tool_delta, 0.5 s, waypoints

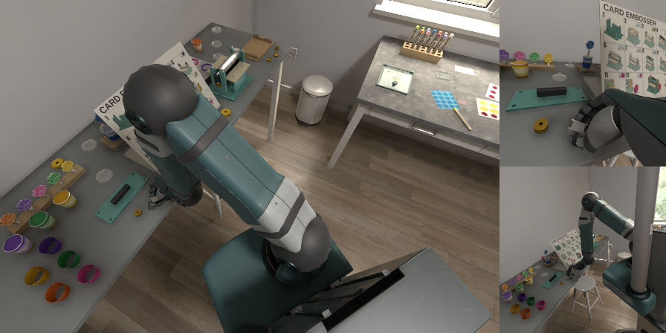R -327 750 335, -49 85 -20, -41 -2 91, 22, tips 15 28 124, 24 65 125, 6 65 125. Base. Head -28 58. Camera 1618, 0 85 53, 100 0 0

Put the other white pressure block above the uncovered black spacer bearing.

R500500500500500500481t500505500i500495500m500496501
